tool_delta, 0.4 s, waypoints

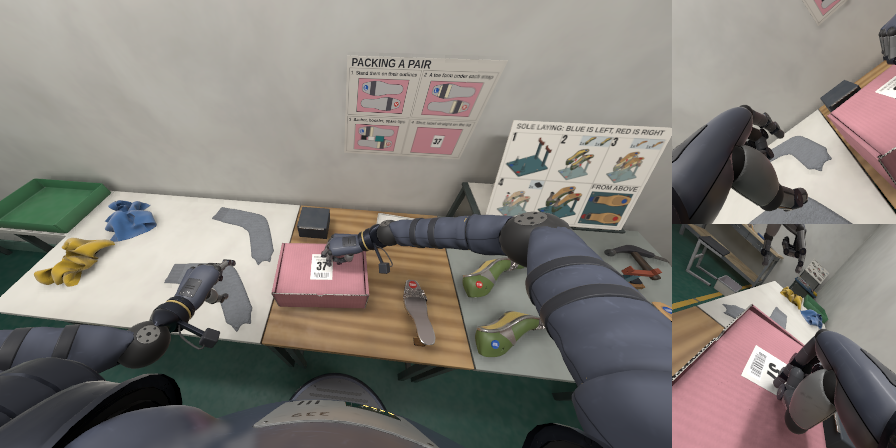R -19 640 365, -37 93 0, -93 -37 -1, 0, tips 21 44 80, 17 48 124, 6 44 75, -10 40 66, -22 38 60. L -289 556 268, 8 88 47, -15 47 -87, 47, tips 15 -4 124, 15 -89 125, 6 -43 74, -10 -40 66, -21 -40 59. Base. Head 6 50. Camera 768, 0 77 64, 100 0 0

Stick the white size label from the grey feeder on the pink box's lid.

R503500502500500500500t500500500i499504501m500500500r500500500l500500500 L499500501500500500499t500499500i500500500m500500499r500500500l500500499 B500500500 E499500
